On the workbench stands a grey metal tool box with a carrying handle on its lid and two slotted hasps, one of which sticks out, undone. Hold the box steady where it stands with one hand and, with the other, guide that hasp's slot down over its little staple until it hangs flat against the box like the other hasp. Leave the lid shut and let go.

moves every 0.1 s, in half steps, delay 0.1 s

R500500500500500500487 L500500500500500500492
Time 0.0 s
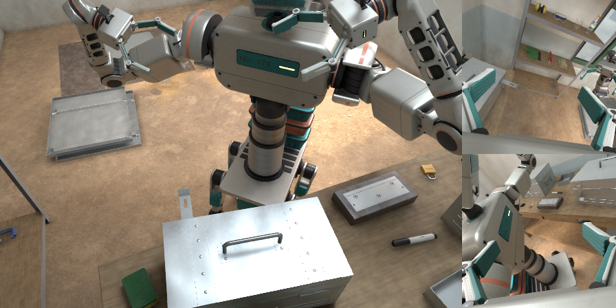C547 R454623472589534469458533415144e390676529 L533588410409536478471484594144e637626389

R502506486500504503500 L498510490500500497500
R508516464505510507464 L497524473498502493479
R515530430508520512500 L496546451497502486500
R522542398511530518460 L495566428495504482486
R525550377511538521478e493466466 L493580413493504478500
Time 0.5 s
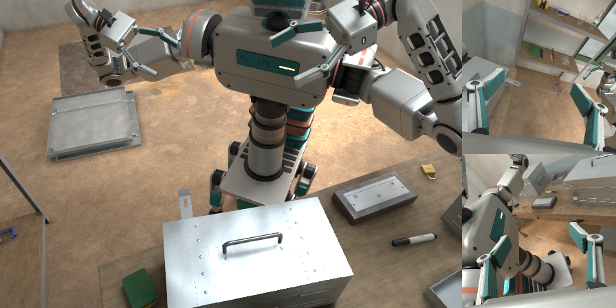C547 R455625466585539465452534419104e389675528 L532592406411540479471486595117e638628389

R528552366511540524471e493462448 L493584404493504475485
R527552363511542526500e497460432 L492586401492504473500
R529552361511542526472 L492588401492502473486
R529552361511544526500 L492588401492502473500
R529552361511544526469 L492588401493502475485
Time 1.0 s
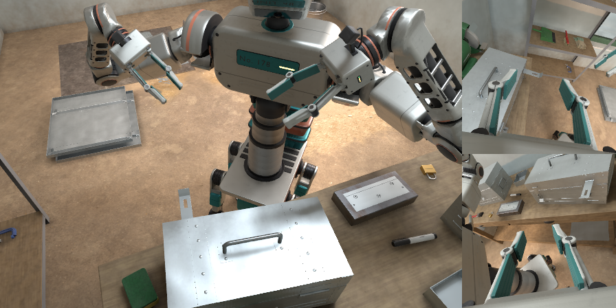C547 R461636439566555449428530438044e388667518 L530609387418554479473496596082e641634389

R529552361511544526500 L494588400494504473500
R527554363511544526470 L494588400493504472484
R528556366511546526500 L492590401493504472500
R525556369511546526500 L493590404490504472500
R525558371511546526500 L490592407490502472500
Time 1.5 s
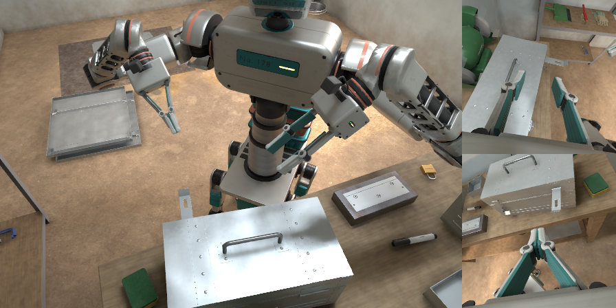C547 R466647412539570440409520464000e392657497 L529626367429567479476505597052e640637389

R524560376511544526500e564452388 L491594408490502472500
R520560389511542526500 L489592417492502473500
R517556404511538524500 L491584427493502475500
R515546424508532521500e554448435 L492570441493502478500
R511536443505526515500e540446456 L494554456494502483500
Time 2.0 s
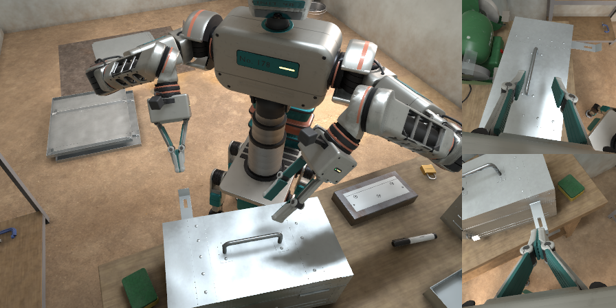C547 R470658390510580440401506492000e404647476 L526644350442578476480515597052e634638386

R507526463503518511500e527454473 L496536472495502487500
L498522485
L498510493
hold
hold
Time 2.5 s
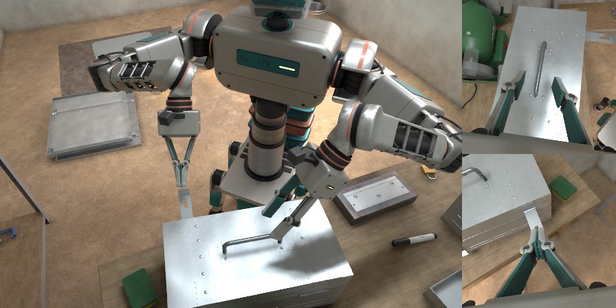C547 R471662384499581442400500502000e409640470 L526651346447581475482518597052e631637386

hold
R500502500 L499504499
R500514500 L487520494
R501528501e496506504 L475538488
R501540501e493504507 L465554485
R501542501e493504507 L464556483
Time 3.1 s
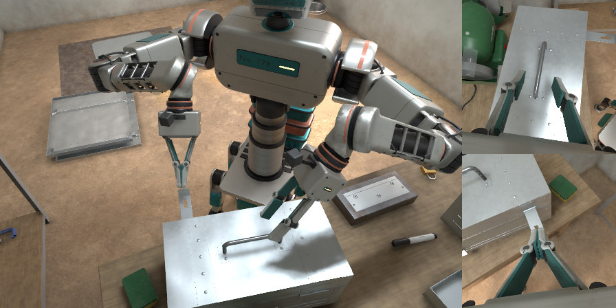C547 R471664384499581442400500502000e409640470 L524653345447581475482518597052e630638385

R501536501 L468548487
R501526501 L477538490
R500518500 L484524494
hold
hold
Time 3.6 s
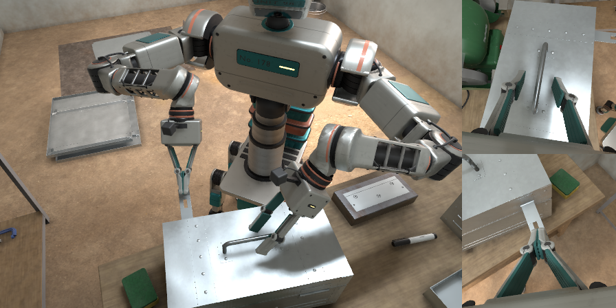C547 R472671384499581441400500502000e408642471 L519662342447581475482518597052e626643384

L500502500500500500460
L500500500500500500460
L500500500500500500460
L500500500500500500460
L500500500500500500481
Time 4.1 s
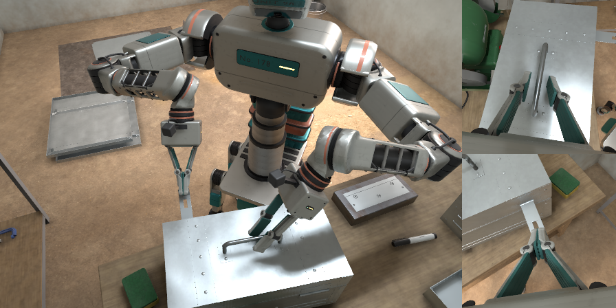C547 R471671384499581441400500502000e408642472 L518663342447581475482518597019e626643384

hold
hold
hold
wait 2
R499518501 L500502500
R497538503 L500506500
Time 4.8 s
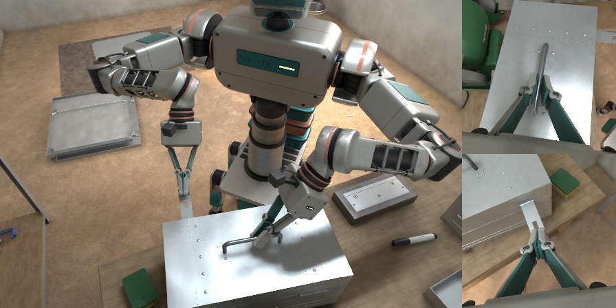C547 R471671384499581441400500502000e408642472 L518662342447581475482518597009e626643384

R496566504503500500500
R496582504
R497594500504500501500
R500596494506500500500e500544503
R505592477e510532492
